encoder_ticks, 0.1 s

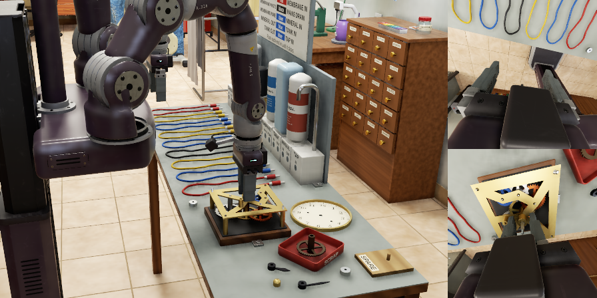R joints -18 34 37 100 -1 8 21, 371 -86 92, 0 0 -100, -4 -100 0, 31. L joints 43 -6 42 121 0 23 -44, 238 356 235, 0 -1 -100, -1 -100 1, 94. Torso joints 785. Base. Camera -47 -1241 711, 27 88 -38, 96 -29 1
1840,2440,2464,3191,2040,2144,2291,31,2541,1983,2523,3423,2050,2315,1548,94,785,0,0,2048

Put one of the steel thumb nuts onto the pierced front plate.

1840,2386,2448,3224,2042,2180,2290,31,2542,1983,2523,3423,2050,2314,1547,94,785,0,0,2048
